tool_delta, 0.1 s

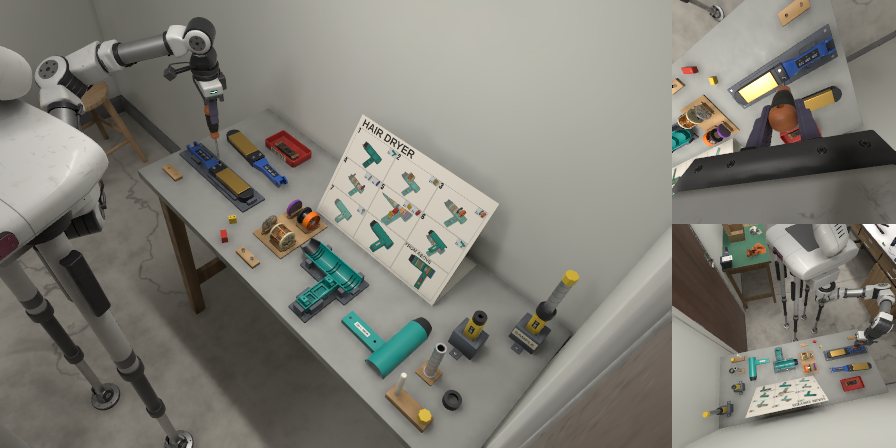R -277 808 1079, 0 100 1, -46 0 89, 31. Base. Camera 1021, 5 75 66, 100 -7 0

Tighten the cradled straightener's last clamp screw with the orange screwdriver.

R500500505500501518490 B500500500
